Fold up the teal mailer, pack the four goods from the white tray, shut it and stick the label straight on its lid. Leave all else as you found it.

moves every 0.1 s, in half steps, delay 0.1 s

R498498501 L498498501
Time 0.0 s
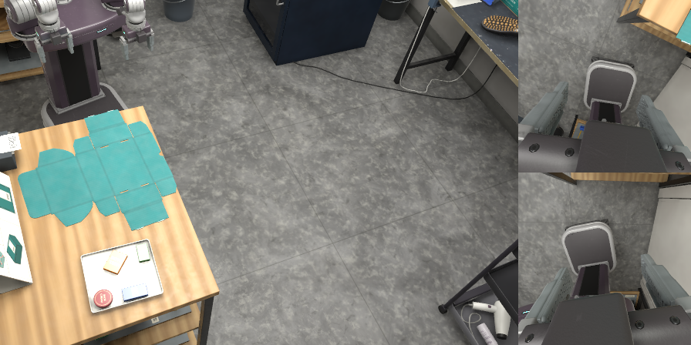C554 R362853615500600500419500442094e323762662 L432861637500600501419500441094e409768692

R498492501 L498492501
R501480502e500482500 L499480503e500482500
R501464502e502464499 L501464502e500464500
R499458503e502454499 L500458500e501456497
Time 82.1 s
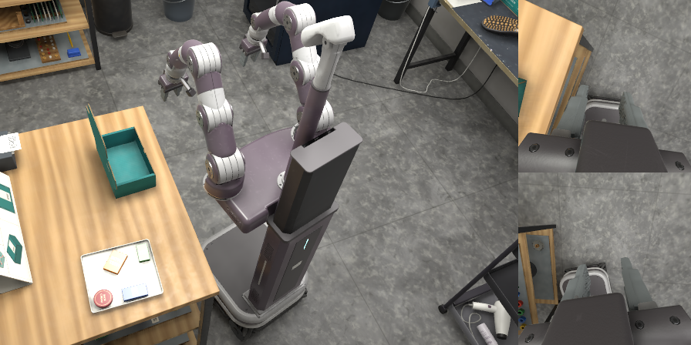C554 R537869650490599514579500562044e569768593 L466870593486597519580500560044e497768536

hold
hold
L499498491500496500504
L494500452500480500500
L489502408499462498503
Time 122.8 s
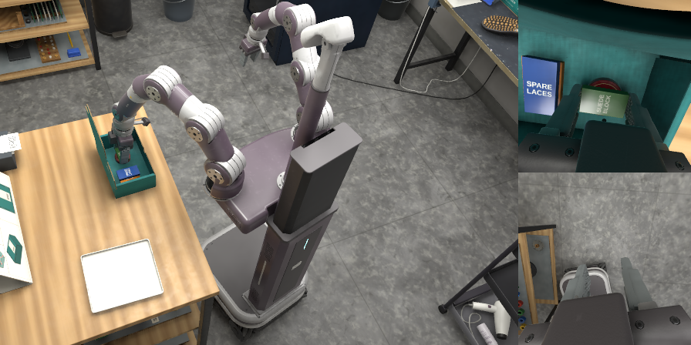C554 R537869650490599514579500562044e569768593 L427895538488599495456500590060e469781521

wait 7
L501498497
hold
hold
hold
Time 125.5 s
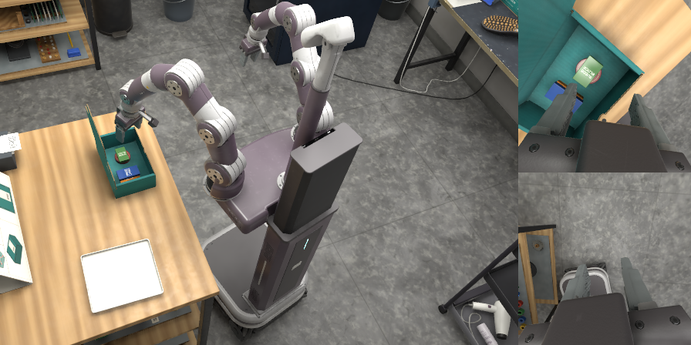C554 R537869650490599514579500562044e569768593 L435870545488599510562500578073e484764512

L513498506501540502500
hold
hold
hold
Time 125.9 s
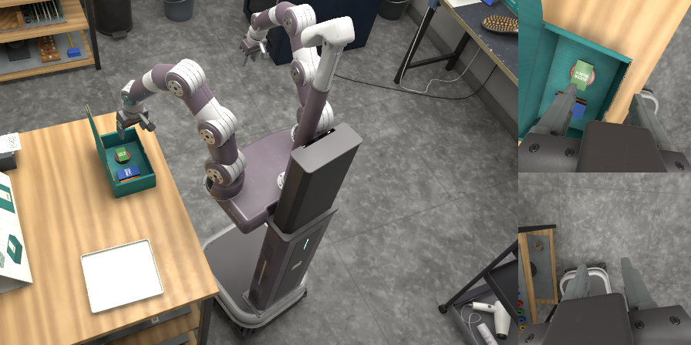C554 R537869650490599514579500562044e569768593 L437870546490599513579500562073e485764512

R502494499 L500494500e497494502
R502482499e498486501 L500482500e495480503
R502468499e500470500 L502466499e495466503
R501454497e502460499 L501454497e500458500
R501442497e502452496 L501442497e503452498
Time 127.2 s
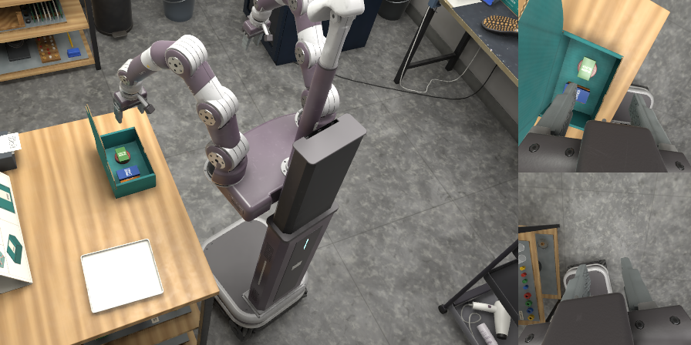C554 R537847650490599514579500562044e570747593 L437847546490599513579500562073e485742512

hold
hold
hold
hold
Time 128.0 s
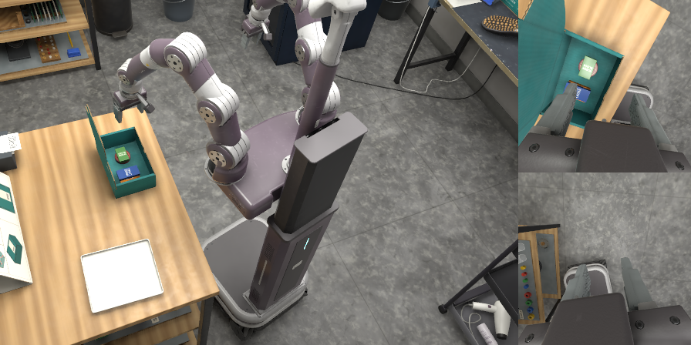C554 R536846650489599514578500563044e569746594 L437847545490599513578500563073e485741512

B509484540
B511480549
L502498499 B514477557
B516474564
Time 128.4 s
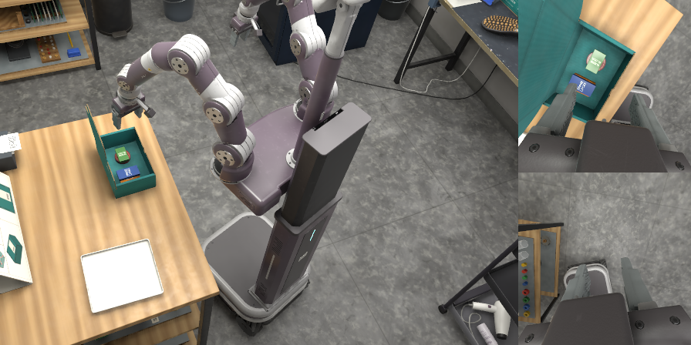C554 R523847653488599512571500571044e562746601 L436847538489599512570500571073e488741510

B517472570
B518469575
B519468579
B520467582
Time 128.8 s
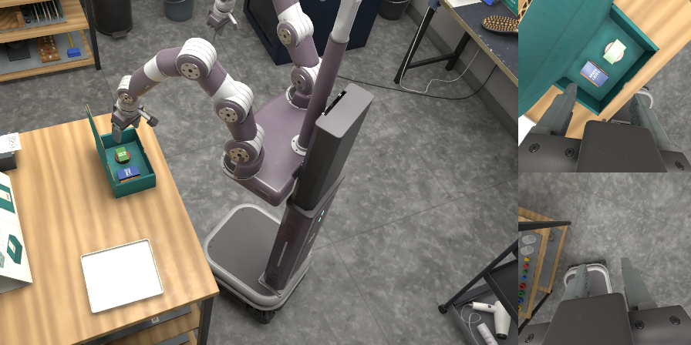C554 R496847654486599509553500585044e543746614 L437847523486599509552500585073e495741507

B521466584
B521466584
B521466583
B520467582
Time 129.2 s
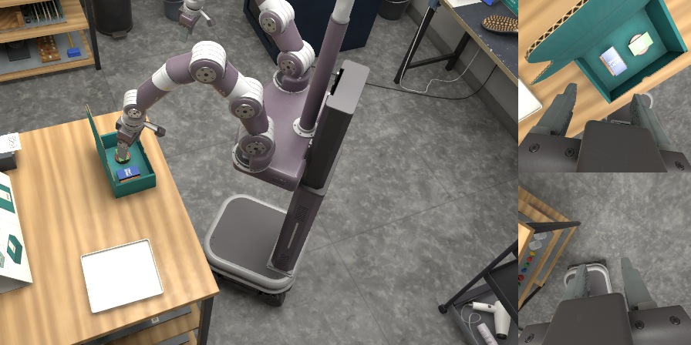C554 R471847650484599506533500594044e528746620 L442847509485599506533500594073e500741506

B519468579
B518470575
B517472569
B515475563
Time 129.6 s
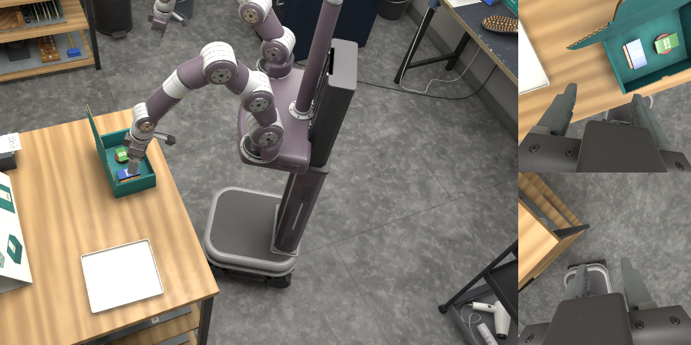C554 R446847640483599502511500599044e508746623 L450847496484599502510500599073e508741506

B513477556
B511480548
B509484539
B507488530
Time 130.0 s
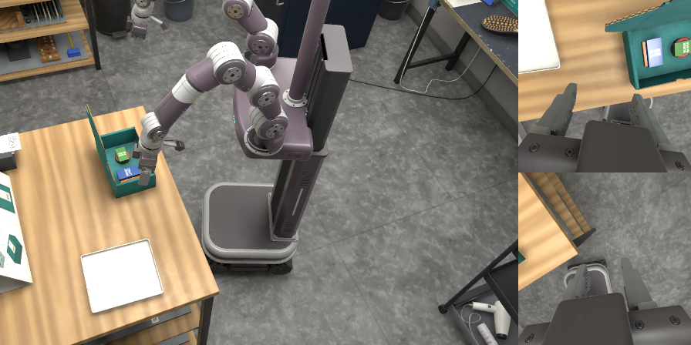C554 R429847629483599499494500600044e494745623 L457847487484599499494500600073e513741507

B505491521
B503495511
B502498508
B504496518
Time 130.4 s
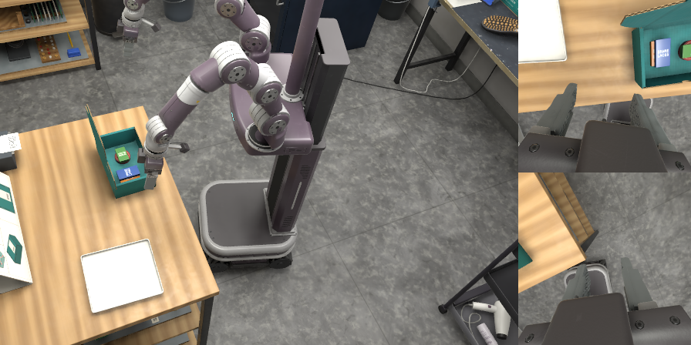C554 R423847623483599498487500599044e488745622 L460847484484599498487500599073e515741508

B508491535
B512486552
B516484563
B517482568
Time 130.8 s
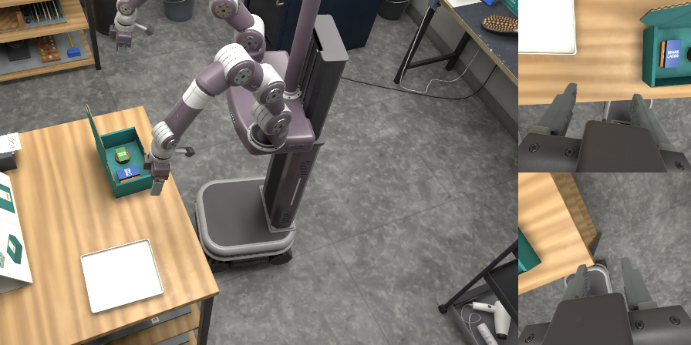C554 R416846613483598497478500598044e480746618 L466847478484599497478500598073e517741507

R501498502 B517483567
B515485560
B512488548
B507492532
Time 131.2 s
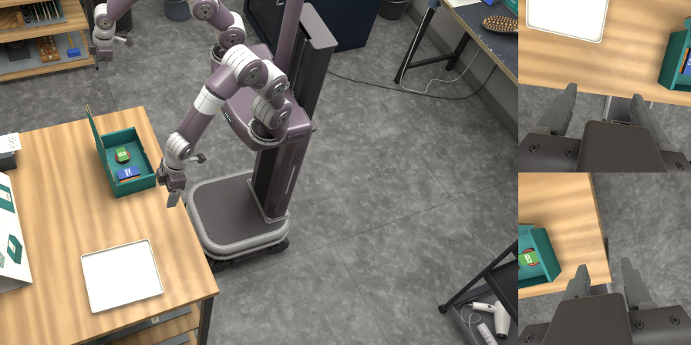C554 R402847589484599493459500591044e463745606 L479847467485599493458500591073e524741506

B503496515
hold
hold
hold
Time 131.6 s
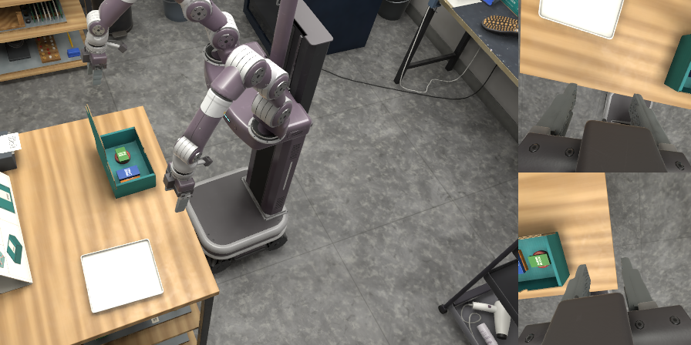C554 R400847584485599492455500589044e462745605 L482847466485599493454500589073e525741506

hold
R502498492497472507500 L476498510497530507497
R505498481493444511500 L454496521494558513500
R507496477492430514500 L444496527493572516497
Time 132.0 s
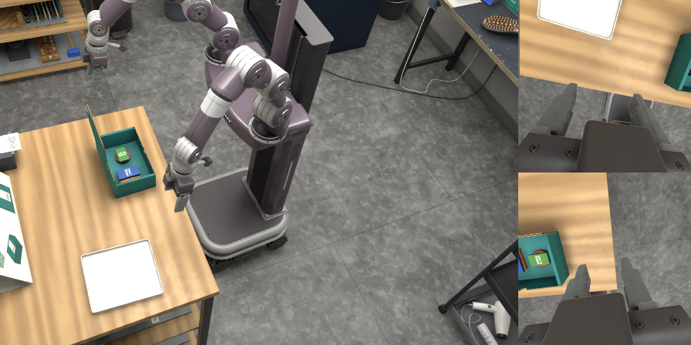C554 R400847583484598491449500586044e462745605 L480847466483598493461500592070e525741506

R507496477490430515500 L442496528493574516500
R509496476490430515500 L442496528493574516497
R509498476493428516500 L442496528494572518500
R509496476493428516500 L443496530493572519497
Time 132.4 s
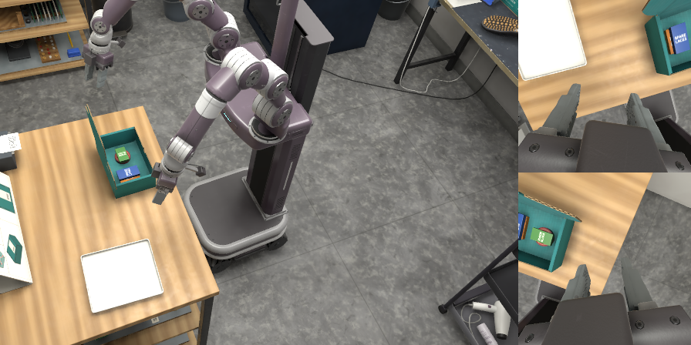C554 R402846578482595476414497551044e463744606 L468847472471596501512503599064e522743506

R509496476490430515500 L446496530493574519500
R512496477490430515500 L445494529494574518497
R511498475492430514500 L445496529493572516500
R504498472492434514500 L441498526493568516497
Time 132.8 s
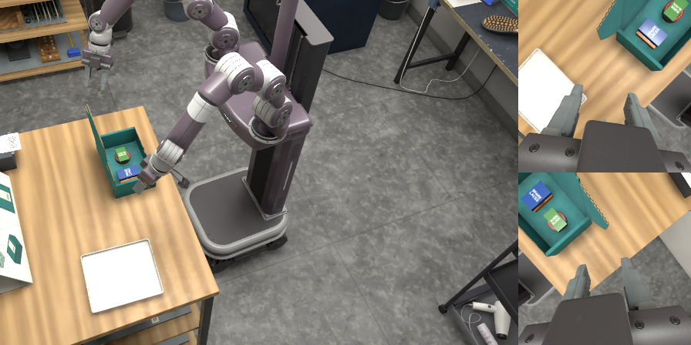C554 R403846573488592462401488503044e461745607 L456846477464592514560511579058e517747504

R492500467493442511500 L435498521495560515500
R470500455494456509500 L419500509497544511497
R455502448497472507500 L414504501498528508500
R467504464498486504500 L442504497499514505497
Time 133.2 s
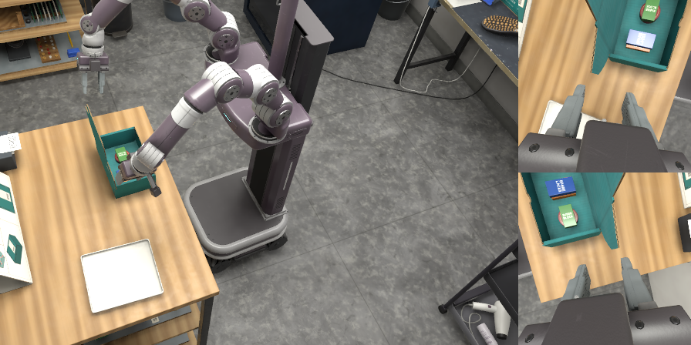C554 R400846564498589455410479461044e453753604 L440846481464589527587521546052e505757500

R489500486 L478500499
L501494502499500503497
hold
L503498501500500500500
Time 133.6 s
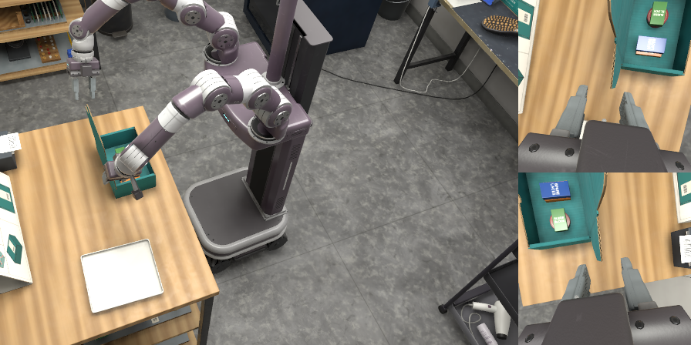C554 R397847561499589454412477458044e452754603 L435847481464589528588523542046e504758500

R498500501
R497500499
R498500501
R501498502
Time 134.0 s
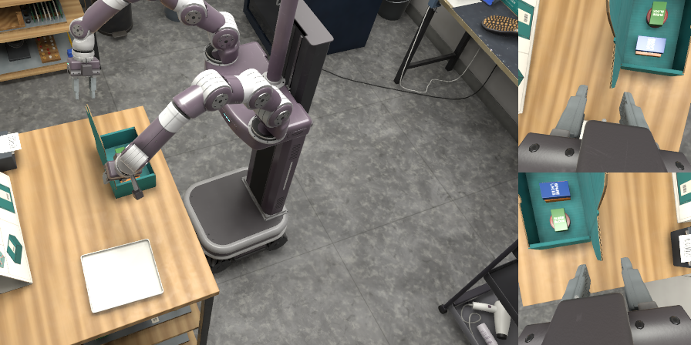C554 R396847561499589454412478458044e452755603 L434847481464589528588522542046e504759499

hold
hold
hold
R505520492502500496500 L497518511502500496500
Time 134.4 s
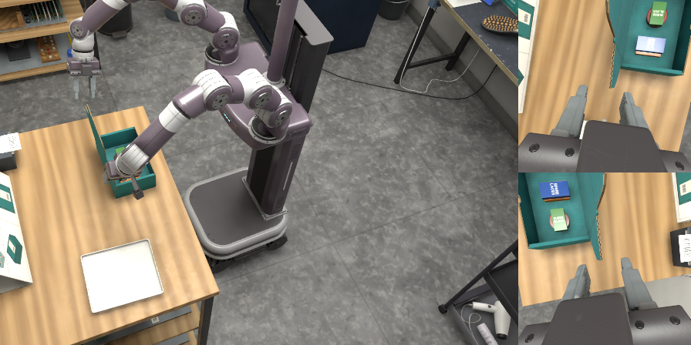C554 R396847561499589454412477458044e452755603 L434847481464589528588523542046e504759499

R509540483505500492500 L493540519504500491500
R510550478505500490500 L490550522505500490500
R508546479505500490494 L492546521505498490494
R513528490505500490500 L500528516504498491500
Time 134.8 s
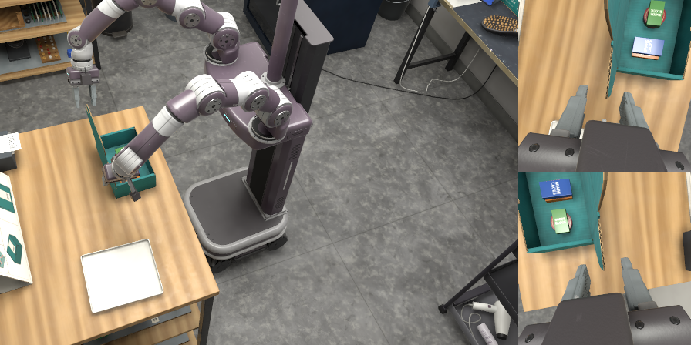C554 R397855557504590457411484457044e449759600 L433855484469590531589516543046e500764499

R514506501504500491494 L511508510504500491500
R514494508502500492500 L514494508505500492494
R513494506503500493494 L513494506505500492500
R508498505504500495500 L507496503501500495494
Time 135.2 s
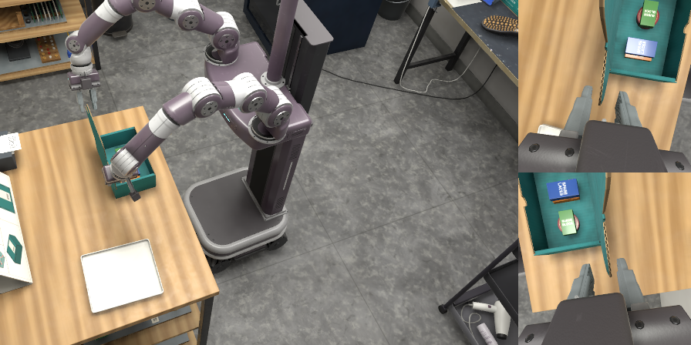C554 R400857557510591459410491457028e447763599 L434857486475591533590509544034e497766499

R503500501501500497494 L503498501
R503498501 L501498502500500500494
R503496501500500500494 L504498502
L504498502500500500494
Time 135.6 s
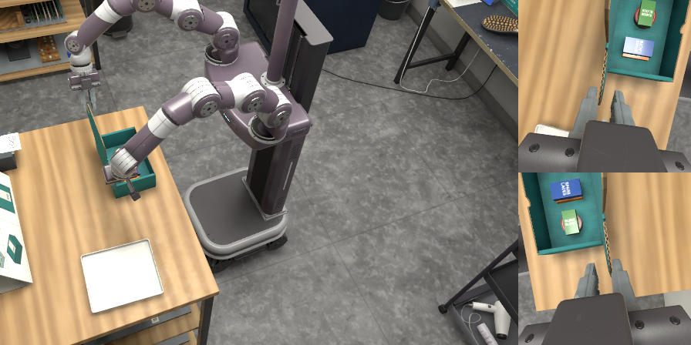C554 R400857557512591460410493457016e447763598 L434857486477591534590507543022e497766499

R503498501500500500494
L500498500500500500494
R501500502500500500497
L503498501500500500497
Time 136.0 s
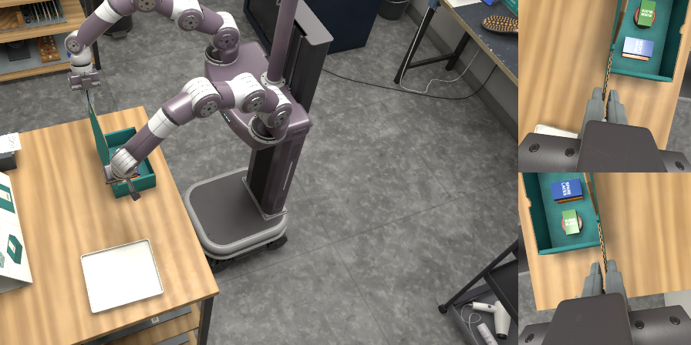C554 R400857557512591461410493457003e447763598 L434857486477591534590507543009e497766499

R501498502501500502497
L503498501500500500497
hold
R501498502500500500504
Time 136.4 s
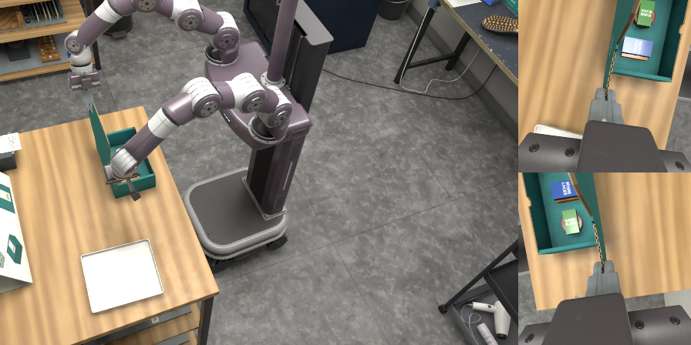C554 R400857557512591461410493457002e447763598 L435857487477591534590506543002e497766499

R504498502500504500500 L504498502501496502504
R515500502498530501500 L512500509502472503500
R529500506497556499500 L521500520504444502500
R540502504496570498500 L525502527504428502500
R542502500496572498500 L524502532504426502500
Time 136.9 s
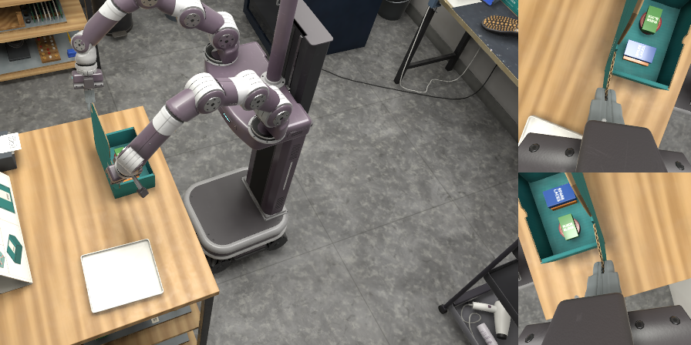C554 R402857558504591458403493476002e450758599 L437857488470591529579507560002e500762501

R543502497499572498500 L521502534503428501500
R541504494501568497500 L519502535503432501500
R535504493499556498500 L515504533503444501500
R529506494497542499500 L512504528503458501500
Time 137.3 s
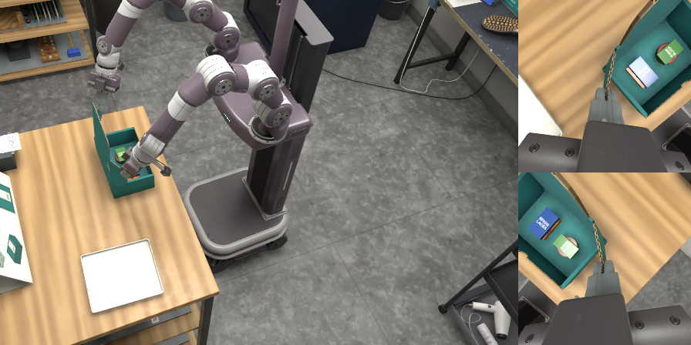C554 R409858558482590460404493529002e460750598 L441858493457590511537507593002e506753510

R526506496499536498500 L509504523501466502500
R526506496500534500500e519494481 L509506523501466502500
R525508494498534501500e523500484 L509506523501466502500e499500514
R525510494497534502500 L509508523502466503500
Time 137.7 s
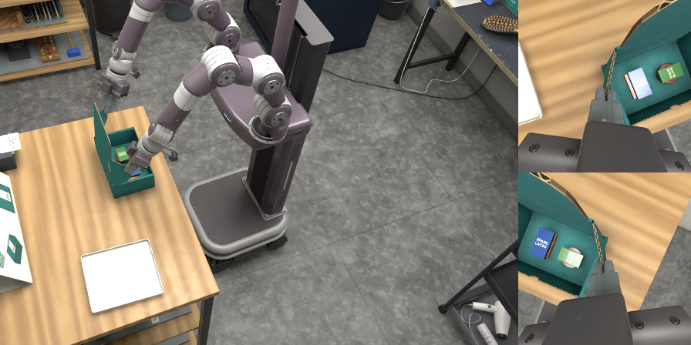C554 R414858556470589465417494556002e465748595 L443858498454589498508506599002e509752516

R526512493494532501500 L509510523501468506500
R527512495494532501500 L509510523501468506500
R525514494492530502500 L508510521502470508500
R522516494491530505500 L505512520502470511500
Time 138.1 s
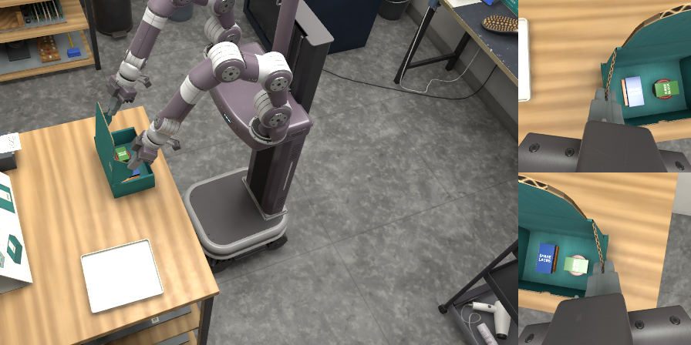C554 R418859555460586470434495575002e475752596 L444859502451586487483505598002e513754522

R520518495493524504500 L506512517502476511500
R514516496494520501500e531536512 L504510514502482508500e516516511
R511514498494516501500 L501508509503484505500
R510514497494516501500 L501508509503484505500
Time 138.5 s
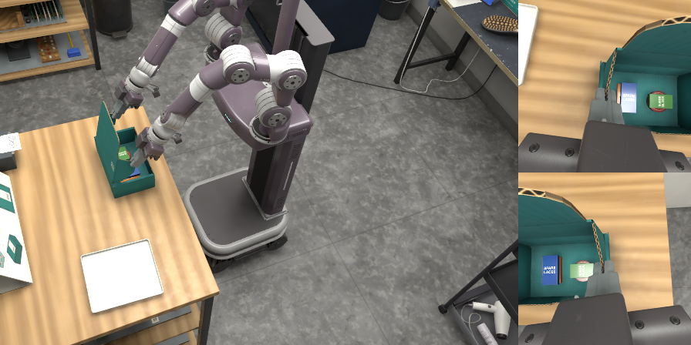C554 R421860554450582472448498586002e489765602 L445861505447582479466502594002e519761528

R507514500495514503500 L503508510501486506500
R499500494491512508504 L503504505501488509504
R498498492492510510500 L505506504499490510500
R499498491490510511500 L507506503500490512500
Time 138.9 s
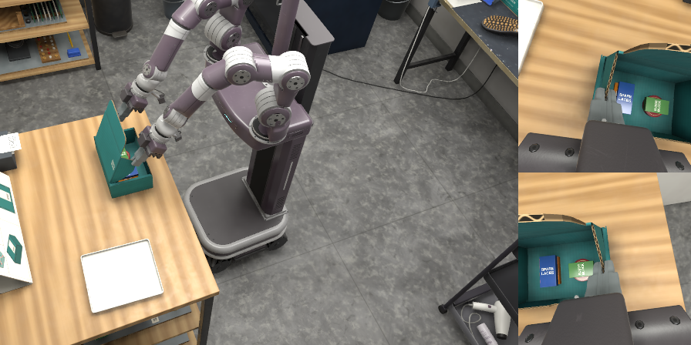C554 R424864554446580474457500590002e491767601 L446863508445579474457500590002e522765530

R502500492488512514500 L509508506498488515500
R514518501484512517500e502510492 L509514511496486521500e493514511
R518524506481510530500e500528477 L513524511487486533500e477522516
R520534509478506544500e489546455 L520534509480492545500e454542516
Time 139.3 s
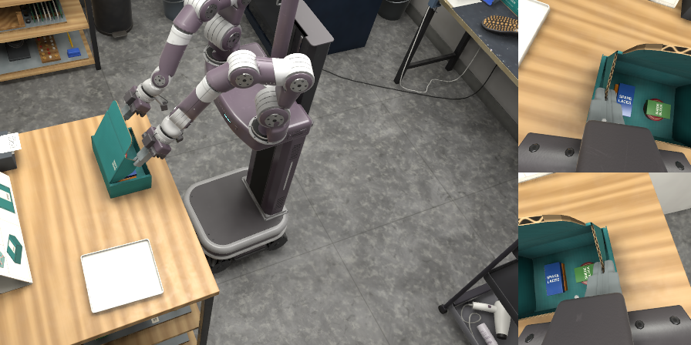C554 R425865553436572473464503593002e491767599 L447865509438572467451497587002e525769532

R521538511478500548500e478568441 L521538511477500547500e437564515
R520536509480496545500 L519538507477504542500
R514526508488494531500e488552468 L515528505483504529500e456564508
R509510504495496515500e488530477 L510512501
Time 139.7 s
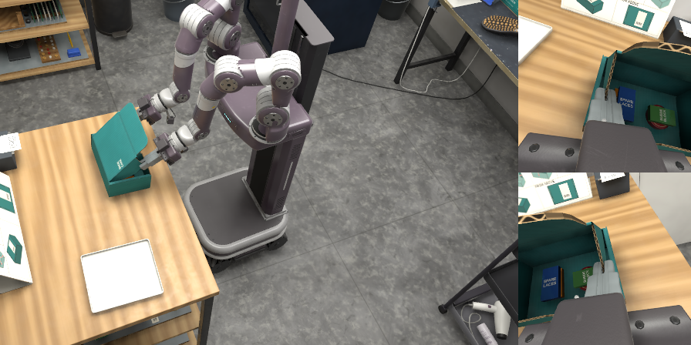C554 R429872555417544465463505593002e487780589 L450872511421544458451495587002e515780535

Re492506486
hold
R503498501500500500522
hold
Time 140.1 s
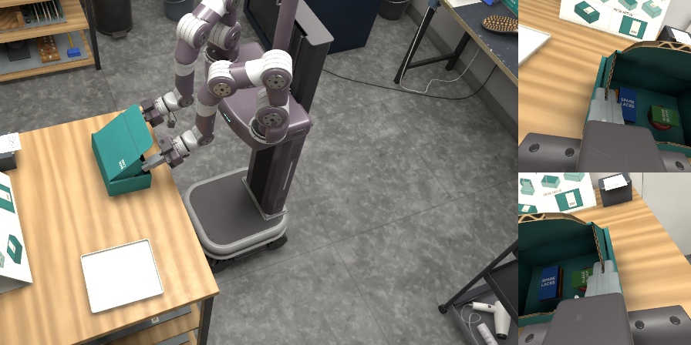C554 R429874555415538463461505592002e486784586 L451873511417537457452495588002e512784536

hold
hold
hold
R514494508
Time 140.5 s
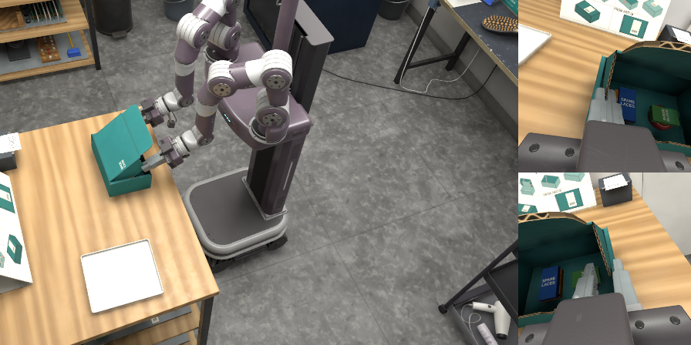C554 R430873555415538463461505592024e486783586 L451874511418538457452495588002e512784536

R531486516e512484497
R542480523
R545478524
R523474538504498502500
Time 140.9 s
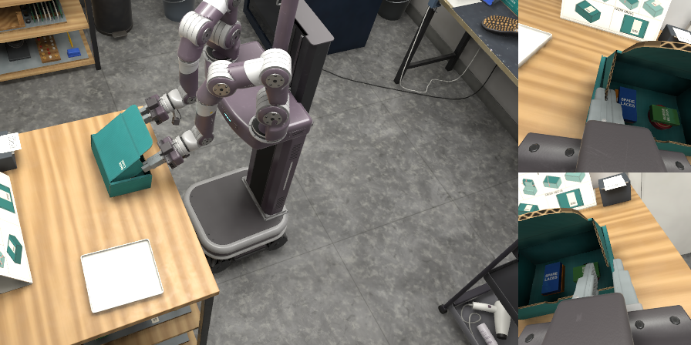C554 R436871559415538463461505592024e490779586 L451874511418538457452495588002e511784536

R488468554509494504505
R473464552521486504500
R476462533532478506505
R483460510543470509500
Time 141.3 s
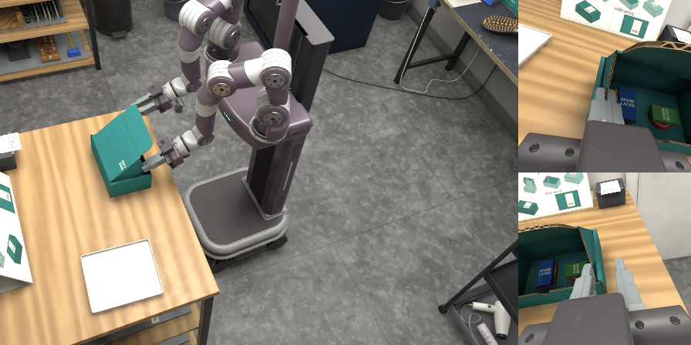C554 R435865567417540461456497590029e487773593 L451874511418538457452495588002e511784536

R486460497551466511505
R488460491554464512500
R489460490556462511505
R489460490556462511500
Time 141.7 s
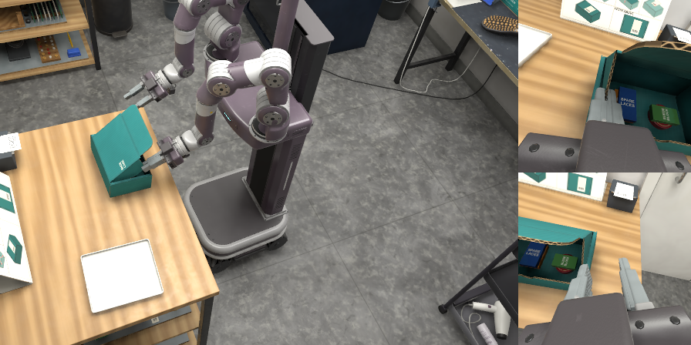C554 R431857568424548457438465571039e486761600 L451874511418538457452495588002e511784536

R488460491557462512505
R489460493557462512500
R489460493556464511505
R489460493554464512500
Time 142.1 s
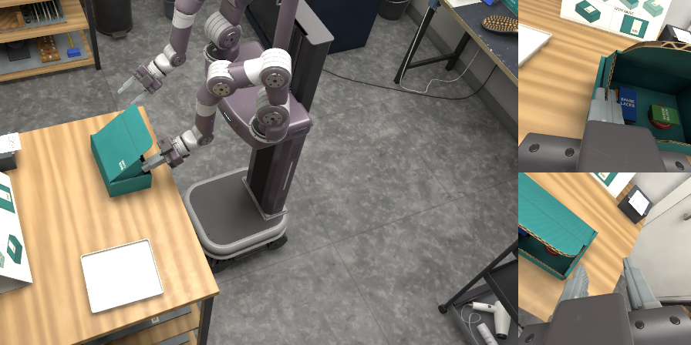C554 R429849566431560459428438531049e490750605 L451874511418538457452495588002e511784536

R489460493554462512504
R491462482548466510500
R494466466540474508500
R503476442529482506500
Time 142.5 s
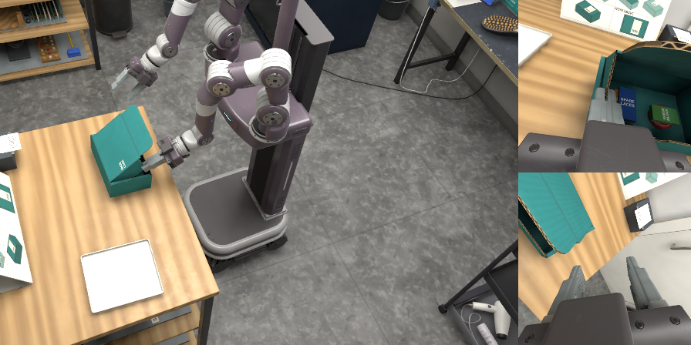C554 R426841564436569466431429487058e494742606 L451874511418538457452495588002e511784536

R512484420518488503500
R522492405508494502500
R530498402
R537506414
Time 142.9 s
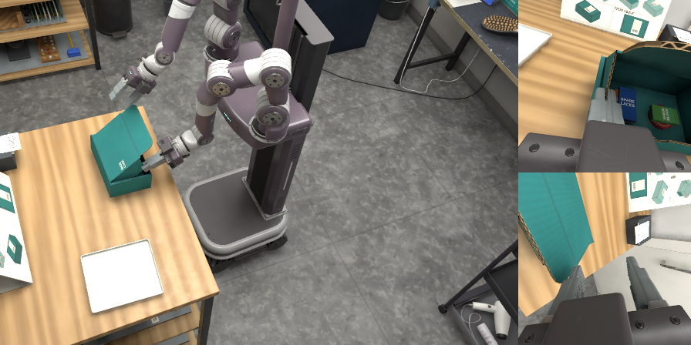C554 R429837546437572471435431469058e491739593 L451874511418538457452496588002e511784536

R540514434
R536526459
R532534483
R525542499
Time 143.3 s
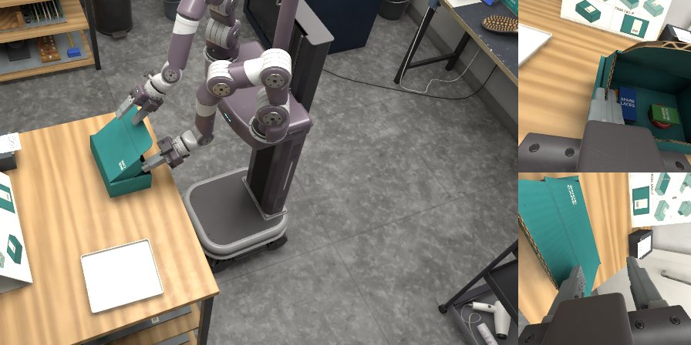C554 R436841534437572471435431470058e492742585 L451874511418538457452496588002e511784536

R518544506
R510550505
R502554503
R500542500
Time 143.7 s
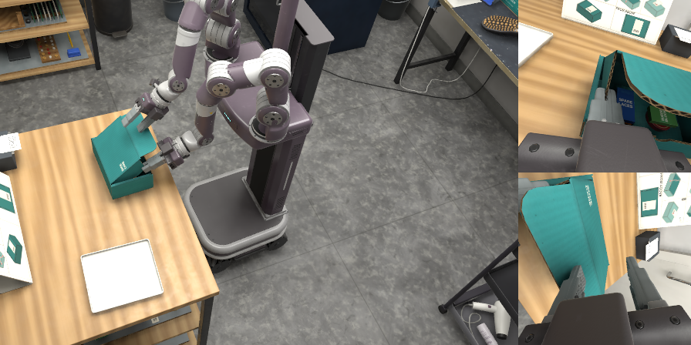C554 R439851534437572471435430470057e490749579 L451874510418538456451496587002e511784536

hold
R505496504
R509478506
R507476508
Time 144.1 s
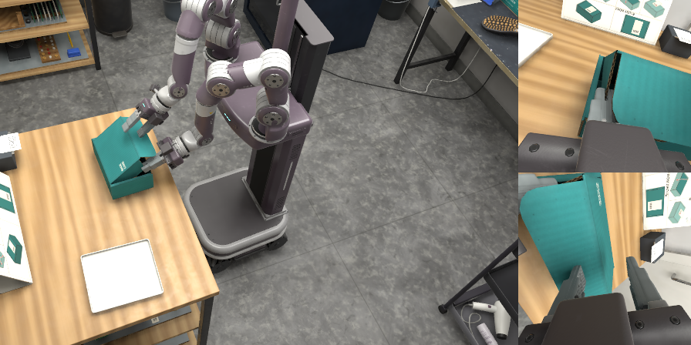C554 R440854534437572471435431470057e490749579 L451874511418538457452495587002e511784536

hold
hold
L501498502500500500522
hold
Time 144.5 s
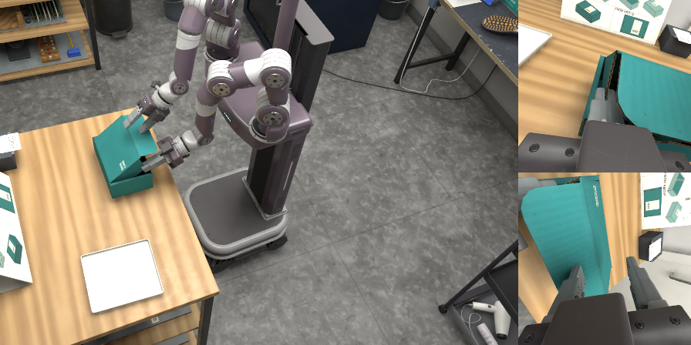C554 R440851534437572471435431470058e491747580 L451874511418538457452495588002e511784536

hold
R501498502
L503500501
L516494507
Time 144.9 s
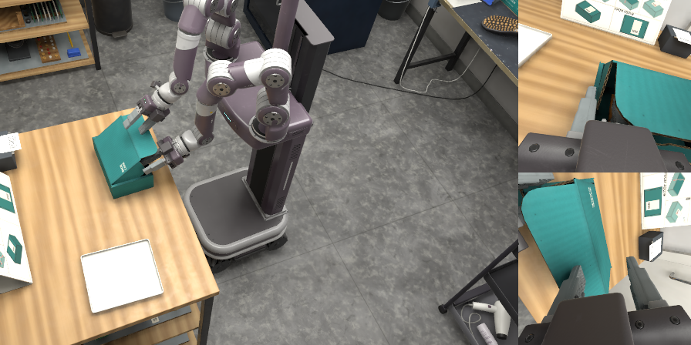C554 R440851534437572471435431470058e491747580 L451873511418538457452495588024e511784536

Re501500502 L533486515e505484511
L543480521
L546478521
L533484515
